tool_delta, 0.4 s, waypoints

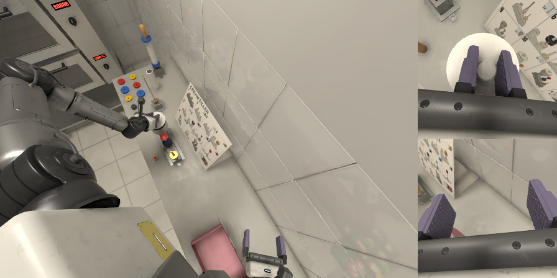R 174 615 -102, 16 35 92, 98 0 -18, 94. L -280 759 416, 23 70 68, 95 0 -32, 24. Base. Head 45 69. Camera 1009, 0 93 36, 100 0 0

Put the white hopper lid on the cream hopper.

R501500500 L497500503499500500476 B500500500 E499500
